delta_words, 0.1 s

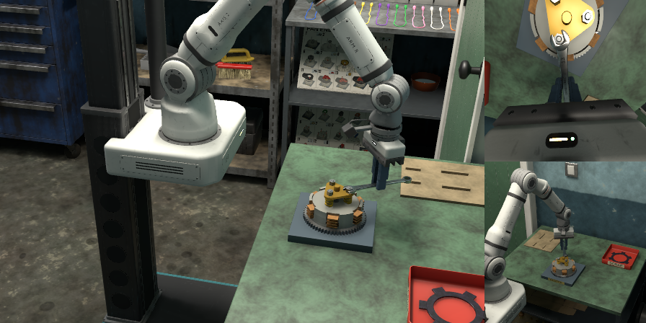R 321 784 1304, 0 100 0, -30 0 95, 13. Base. Camera 890, 0 49 87, 100 -1 0

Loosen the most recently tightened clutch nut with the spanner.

R right 1 near 1 cw 1 close 13 B500500500
